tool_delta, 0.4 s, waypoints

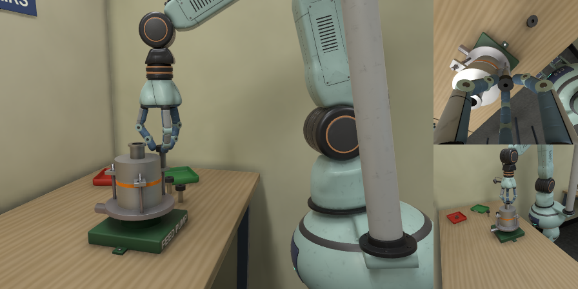R -126 160 763, 1 100 0, 99 -1 -11, 26, tips 0 -22 147, 19 11 147, -17 10 148. Base. Camera 356, 0 20 98, 100 0 0

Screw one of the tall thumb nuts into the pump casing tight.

R500500500500500528482t500512495i484491491m514492492 B500500500
